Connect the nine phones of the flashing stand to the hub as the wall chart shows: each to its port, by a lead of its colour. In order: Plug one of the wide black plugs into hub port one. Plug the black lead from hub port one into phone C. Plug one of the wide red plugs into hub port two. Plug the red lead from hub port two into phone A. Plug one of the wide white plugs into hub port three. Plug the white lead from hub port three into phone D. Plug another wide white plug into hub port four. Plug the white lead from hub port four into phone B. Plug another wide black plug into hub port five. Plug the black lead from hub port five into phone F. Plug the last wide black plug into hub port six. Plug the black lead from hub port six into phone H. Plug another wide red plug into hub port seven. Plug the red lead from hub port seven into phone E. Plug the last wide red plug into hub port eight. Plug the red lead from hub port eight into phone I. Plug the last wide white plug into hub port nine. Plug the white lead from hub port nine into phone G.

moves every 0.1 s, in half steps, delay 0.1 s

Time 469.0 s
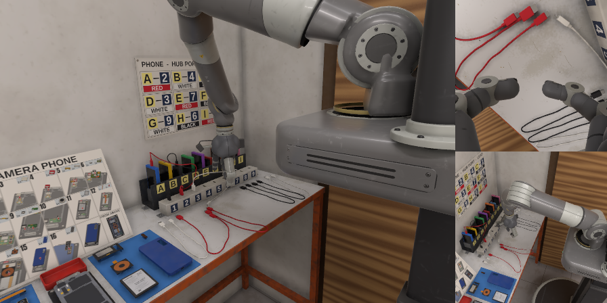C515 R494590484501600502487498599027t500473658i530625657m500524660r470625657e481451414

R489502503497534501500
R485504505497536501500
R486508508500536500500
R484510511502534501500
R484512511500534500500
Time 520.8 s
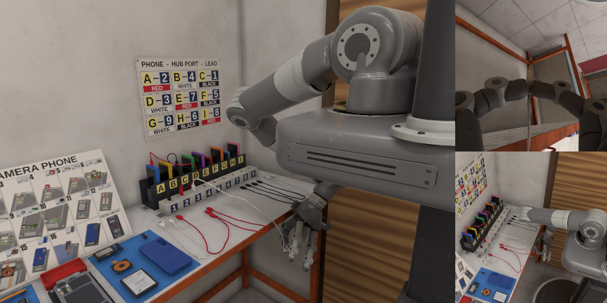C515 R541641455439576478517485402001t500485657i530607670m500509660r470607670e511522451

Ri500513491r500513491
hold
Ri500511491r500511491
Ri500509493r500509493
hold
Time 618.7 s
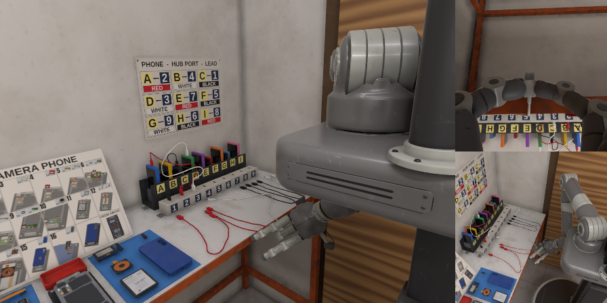C515 R538629454449567553425495434008t500482658i530625657m500513659r470624658e590498467

R497564505510496503500
R495566504i500503497
R496540502
R499512502r500501499
hold
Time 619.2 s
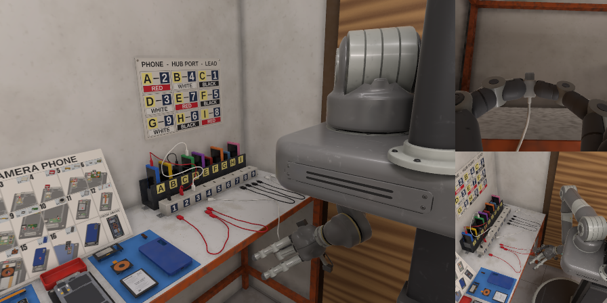C515 R537644455444561556428498431008t500482658i530626656m500513659r470623658e591516464

R500500500
R500506500
R498532503
R494560506
R492566505
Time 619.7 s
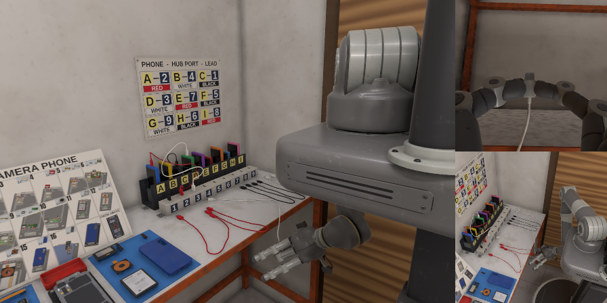C515 R537647456445562556428498431008t500482658i530626656m500513659r470622659e591519464

R495556504
R498538503
R497524501
R498512499
hold
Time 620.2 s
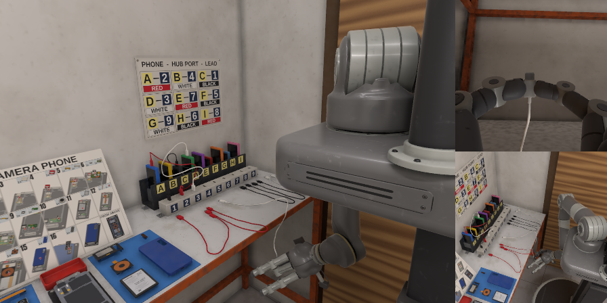C515 R536660457444561556428498431008t500482658i530626656m500513659r470622659e588530461

hold
hold
hold
R500506500e508504498
R500520500e507520497
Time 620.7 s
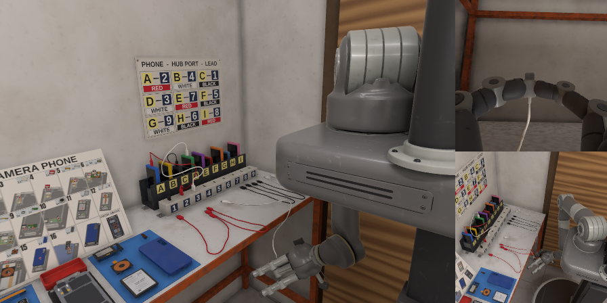C515 R536661457445562556428498431008t500482658i530626656m500513659r470622659e587530461

R500534500e500534500
R500540500e499540502
R500536500e502536501
R500522500e502524501
hold
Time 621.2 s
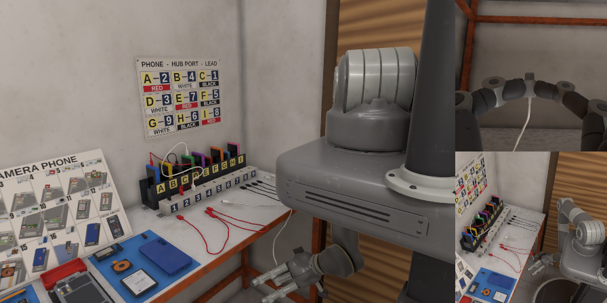C515 R536670457445562556428498431008t500482658i530626656m500513659r470622659e588539461

hold
hold
hold
hold
hold
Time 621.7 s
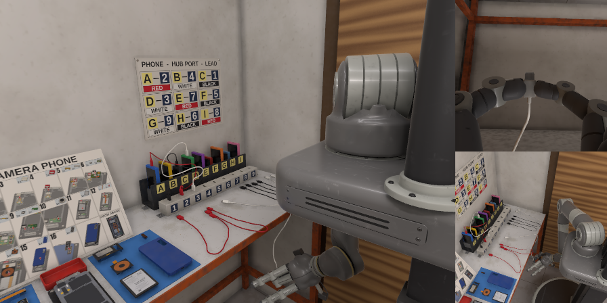C515 R536671457445562556428498431008t500482658i530626656m500513659r470622659e588540461

hold
hold
hold
hold
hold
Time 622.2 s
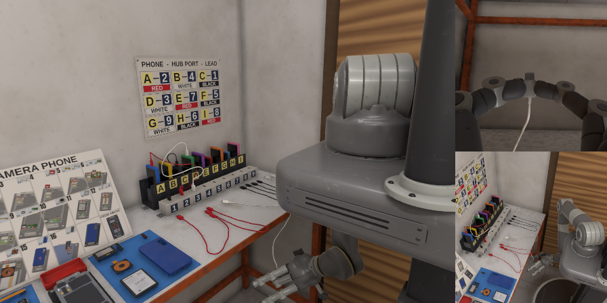C515 R536671457445562556428498431008t500482658i530626656m500513659r470622659e588540461

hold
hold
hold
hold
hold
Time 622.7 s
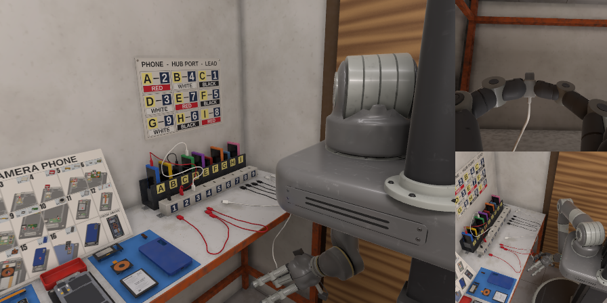C515 R536671457445562556428498431008t500482658i530626656m500513659r470622659e588540461

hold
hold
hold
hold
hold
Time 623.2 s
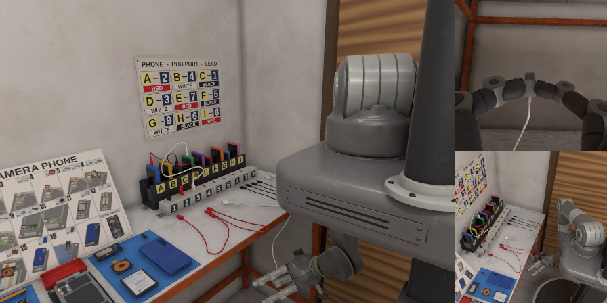C515 R536671457445562556428498431008t500482658i530626656m500513659r470622659e588540461

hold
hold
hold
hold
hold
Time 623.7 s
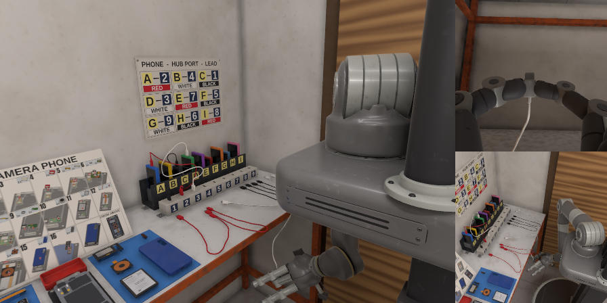C515 R536671457445562556428498431008t500482658i530626656m500513659r470622659e588540461

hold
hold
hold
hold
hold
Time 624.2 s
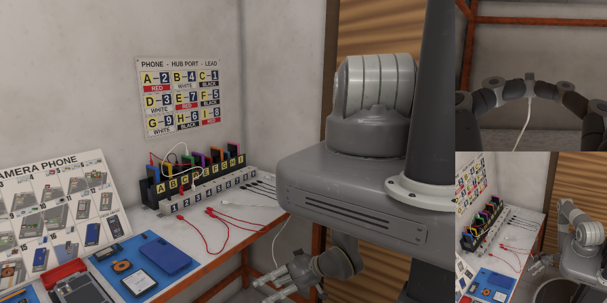C515 R536671457445562556428498431008t500482658i530626656m500513659r470622659e588540461

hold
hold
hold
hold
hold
